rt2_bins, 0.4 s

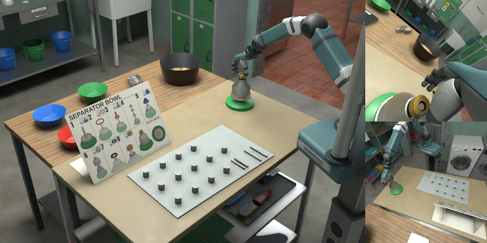R 753 75 172, 0 0 -100, 100 9 0, 61, tips 12 4 124, 24 81 126, 6 81 125. Base. Camera -883 1121 1158, 76 -34 -55, -41 -91 0

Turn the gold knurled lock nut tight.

0 140 139 128 128 128 131 139 130 133 128 128 128 128 128 128 128 128 128 128
